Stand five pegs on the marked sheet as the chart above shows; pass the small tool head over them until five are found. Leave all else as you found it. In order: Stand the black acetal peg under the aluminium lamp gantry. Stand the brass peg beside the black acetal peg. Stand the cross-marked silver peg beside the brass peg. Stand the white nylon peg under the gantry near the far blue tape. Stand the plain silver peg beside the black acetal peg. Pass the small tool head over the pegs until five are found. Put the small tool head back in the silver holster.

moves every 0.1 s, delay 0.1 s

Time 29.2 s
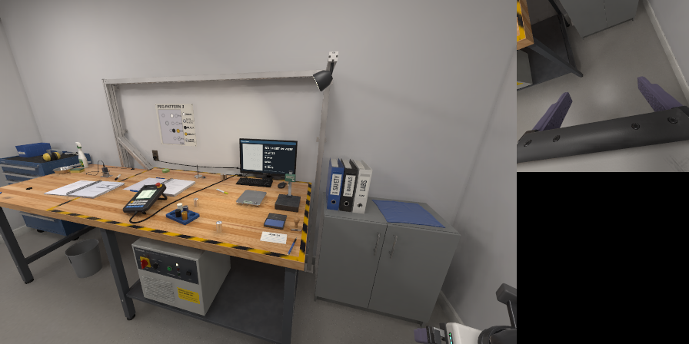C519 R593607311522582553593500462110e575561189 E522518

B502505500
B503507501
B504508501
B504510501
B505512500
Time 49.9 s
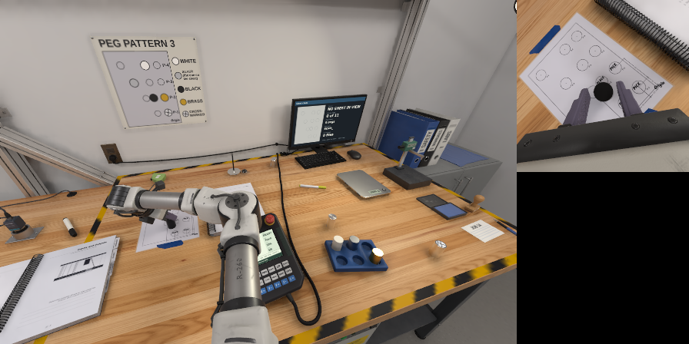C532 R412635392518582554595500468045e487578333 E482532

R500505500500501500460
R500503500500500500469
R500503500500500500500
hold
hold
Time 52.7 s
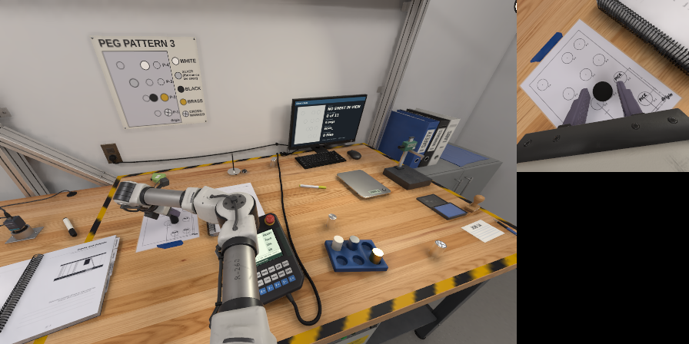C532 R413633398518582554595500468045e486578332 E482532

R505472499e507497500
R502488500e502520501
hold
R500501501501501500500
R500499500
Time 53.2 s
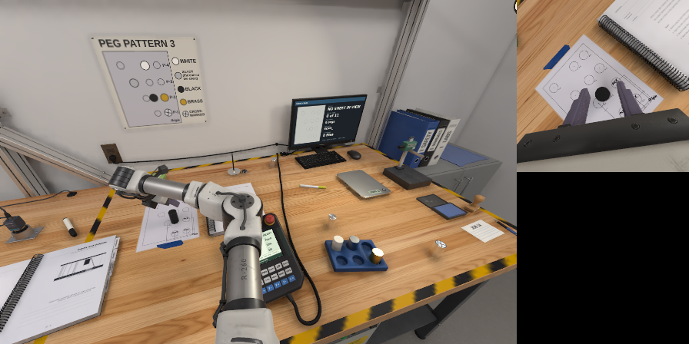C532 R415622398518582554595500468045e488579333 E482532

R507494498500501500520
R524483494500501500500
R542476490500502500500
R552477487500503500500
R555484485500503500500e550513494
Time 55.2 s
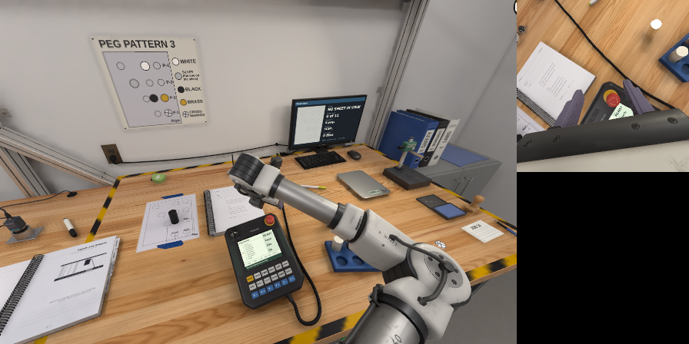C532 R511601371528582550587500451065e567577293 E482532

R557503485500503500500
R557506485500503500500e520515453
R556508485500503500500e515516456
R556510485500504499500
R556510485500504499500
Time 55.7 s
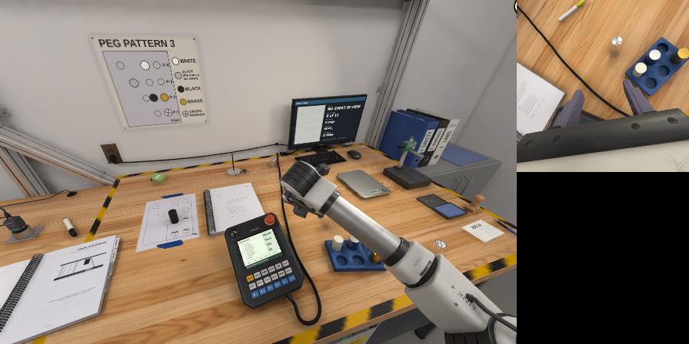C532 R540603363531582548584500446065e578583269 E482532

R556511485500503500500
R556512485500503500500
R556512485500503500500
R555512485500503500500
R555513485500503500500
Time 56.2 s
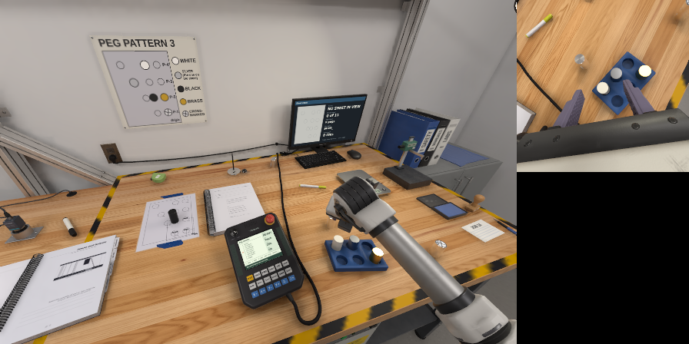C532 R569609355533582546581500441065e582590248 E482532

R551517486500503499500
R540524489500503499500e495524482
R527527493e492535491
R513525497e491536498
R505517499
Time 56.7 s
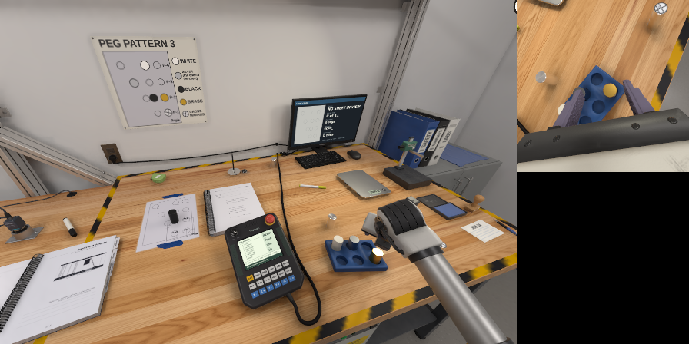C532 R591618349536582545578500438065e580600236 E482532

R501508500
R500502500
hold
hold
R500508501500500500480e496513501
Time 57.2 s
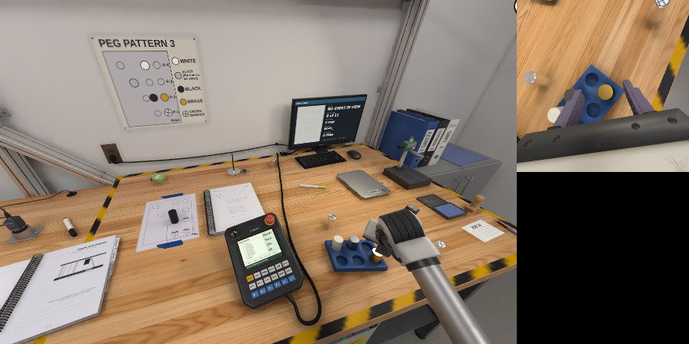C532 R593624348536582545578500438065e578606236 E482532

R500516501e493520502
R500524501501501501500e491524500
R500527501e490524498
R500524500e490523499
R500517500500500499460e491518500
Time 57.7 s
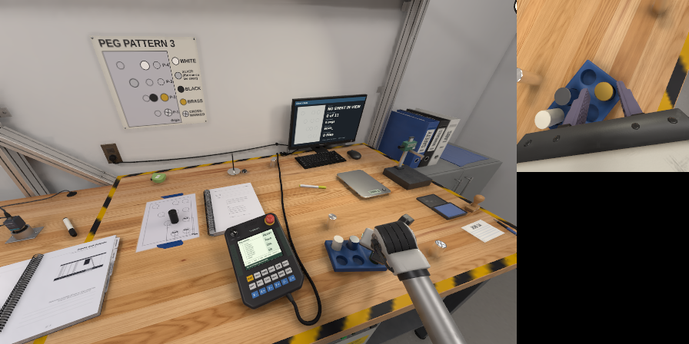C532 R593634349535582545578501437045e575615236 E482532

R500509500500500499460e495510501
R500504500500500500468
hold
hold
R500495500
R500485500
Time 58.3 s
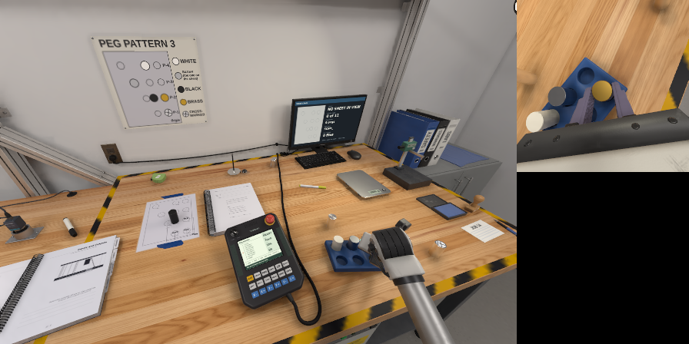C532 R594637349536581545578500437031e572620236 E482532

R500467500
R499455500
R494446501500498500500
R487447504500495500500
R471455509500490499500
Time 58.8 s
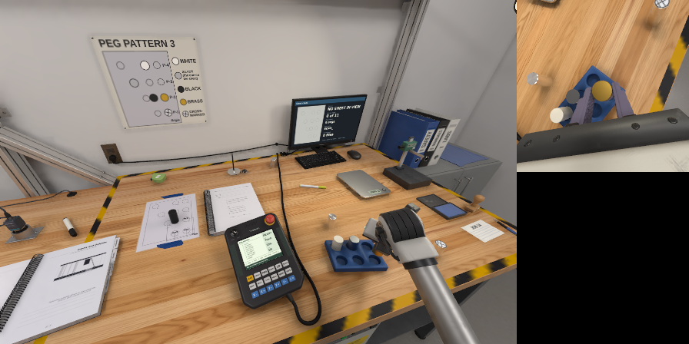C532 R593620349535582545578500438031e577611240 E482532

R458467514500487499500
R448477518500484500500
R445482519500482500500
R444484518501481500500
R444484518501482500500
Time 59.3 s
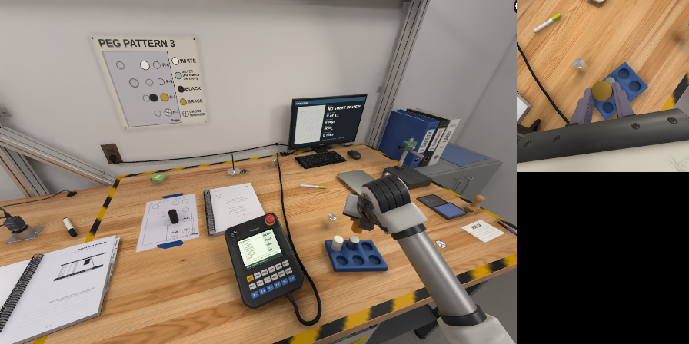C532 R571604356524582552591500458031e579601250 E482532

R443485518500482500500
R443485518500482500500
R444485517501481500500
R444486517501481500500
R444488517500482500500
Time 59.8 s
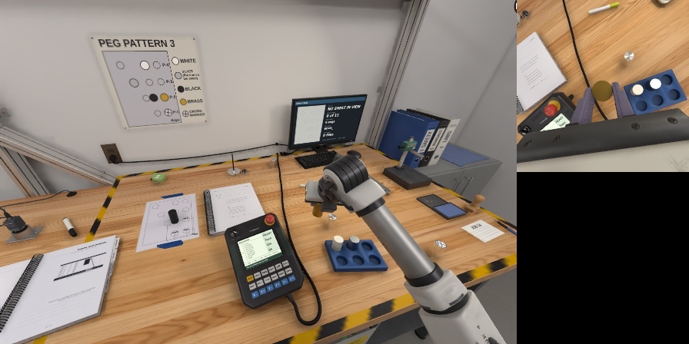C532 R545597365508582557599500487031e578596265 E482532

R443490518500482500500
R442492518501482500500
R442495517501481500500e482498538
R442499517500481500500e481501536
R443503517500482500500
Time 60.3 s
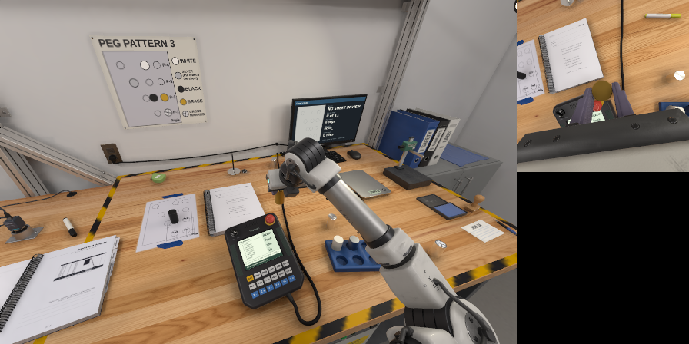C532 R512592375487582556597500523031e571591284 E482532

R443506516500482500500
R443508516501482501500
R443510516501482501500
R444511516501482500500
R444512515500482500500
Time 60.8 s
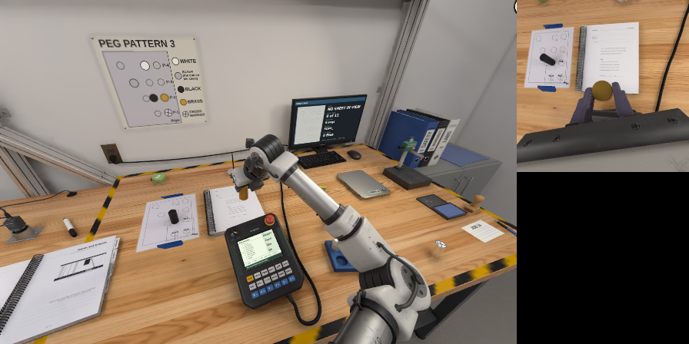C532 R482596384469582549585500553031e559591301 E482532

R444512515500482500500
R444512516501481500500
R445512516501481500500
R445513515500482500500
R445512515500482500500
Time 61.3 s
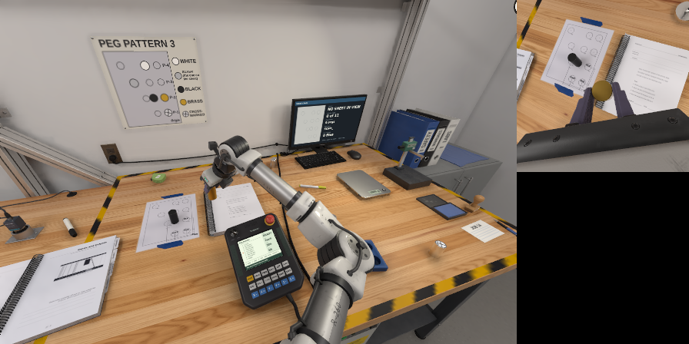C532 R453602393455582536562500578031e542591317 E482532

R446514515501482500500e453504523
R448517515501483501500e454505519
R458524512500487501500
R471528508500491500500
R486526504501495500500
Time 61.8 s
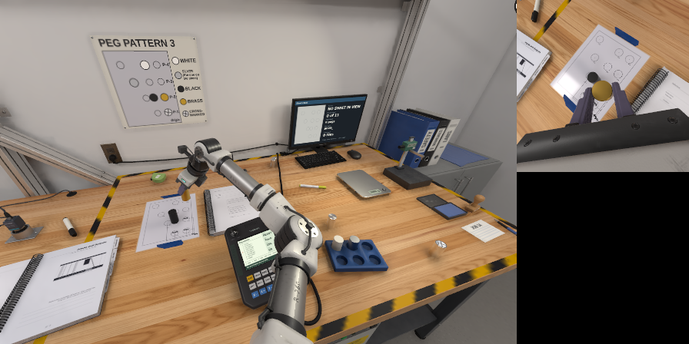C532 R426611400446582521536500593031e519592327 E482532

R496520502
R501510501
hold
hold
hold
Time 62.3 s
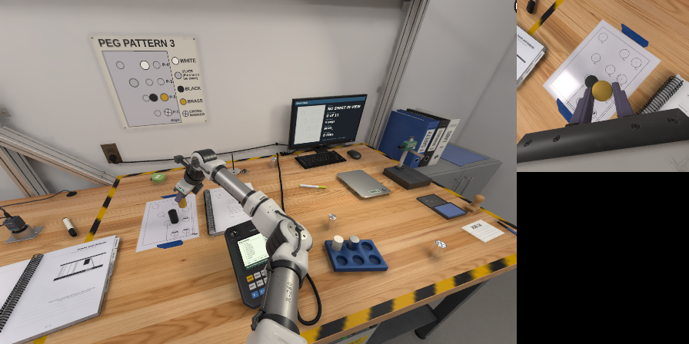C532 R422620401446582519532500595031e516596328 E482532

Re503492501
R500499499e508477502
R500499499e511465502
R500499499e509458502
R500499499499499500500
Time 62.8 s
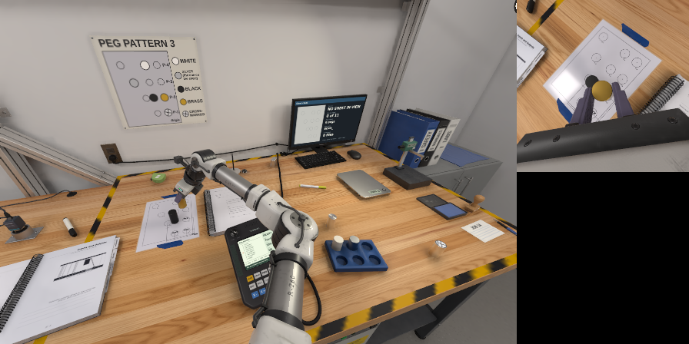C532 R422620401446582519532499595031e519589328 E482532

R501499499e504457498
R500501498e499450499
Re497451497
R500499499e492460497
R501500500e490461496
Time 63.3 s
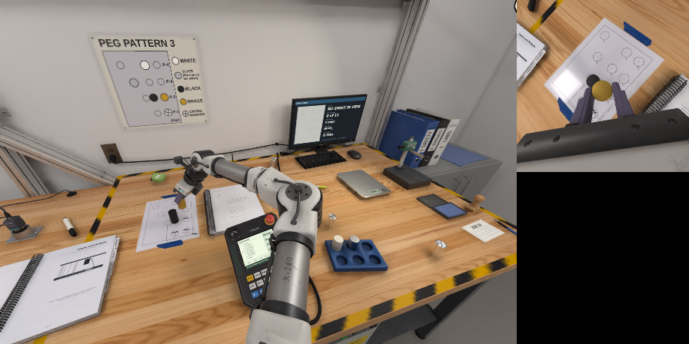C532 R422620401445582518532500595031e519567328 E482532

Re488466496
R501500499e487469495
R501499499499500500500e484471495
Re486477496
hold
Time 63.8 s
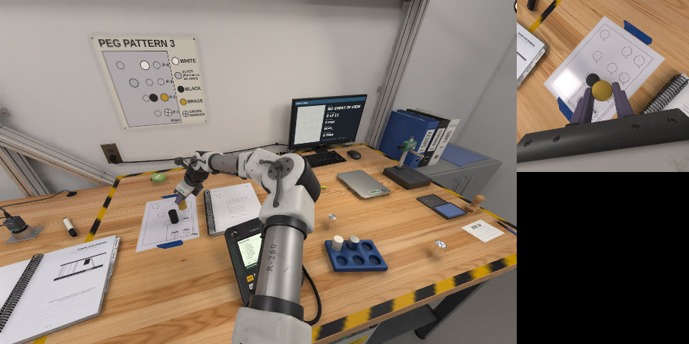C532 R422620401445582518532500595031e513550325 E482532

hold
hold
R501506497e504505501
R501514495e506511503
R501523496500500500500e505515504
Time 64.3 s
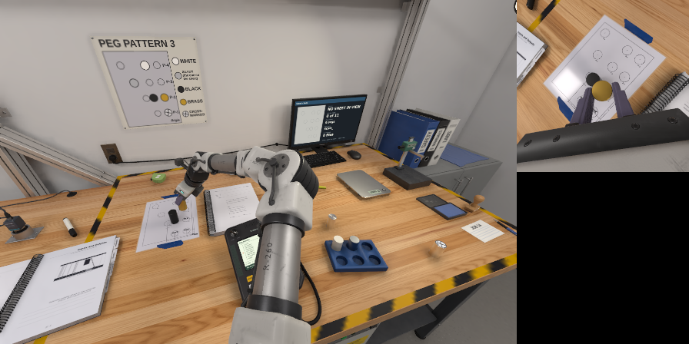C532 R423622401446582518532500595031e512548325 E482532

R500527499
R500528499
R500524499
R501517499
R501511499
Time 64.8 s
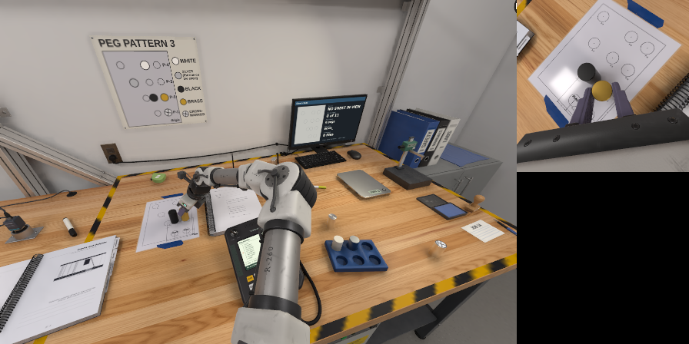C532 R423634400446582518532500595031e512556327 E482532

R500505500
hold
hold
R501502499
R501500499499500499514
hold
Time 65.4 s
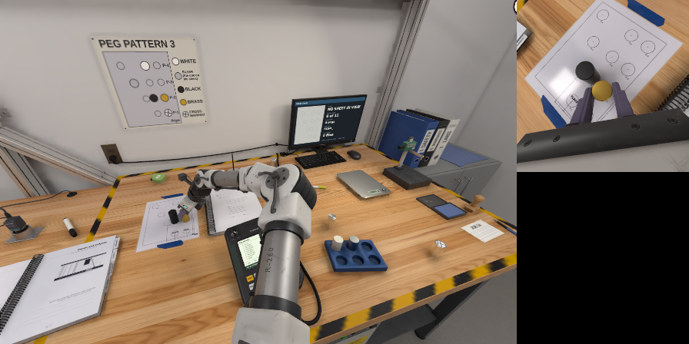C532 R423636401445581519532500595031e513557328 E482532

hold
hold
hold
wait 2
R500499500
hold
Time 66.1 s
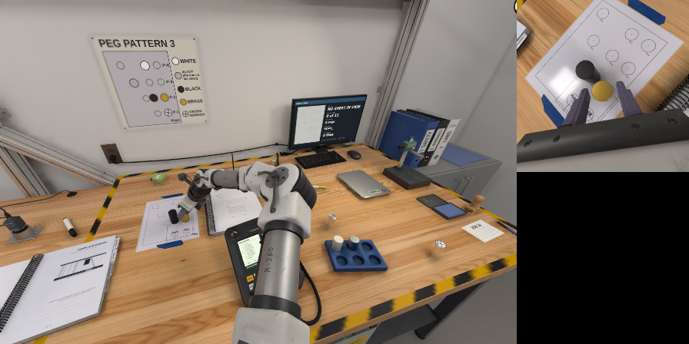C532 R423636400446582518532500595045e512557328 E482532

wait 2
R500500500500500500460
R500500500500500500460
R500500500500500500460
R500500500500500500462
hold
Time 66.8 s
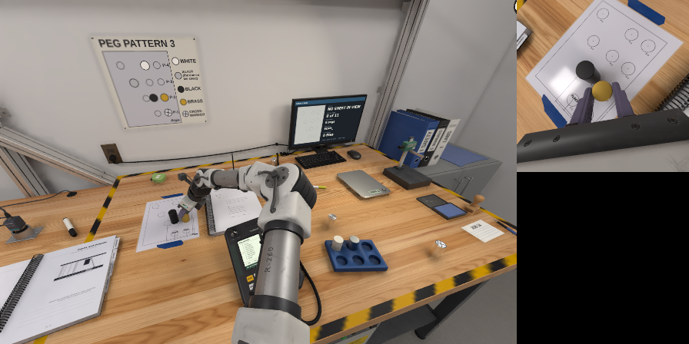C532 R423636400446582518532500595031e512557328 E482532

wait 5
R499497502
R498495504
R498497504
R499502503
hold
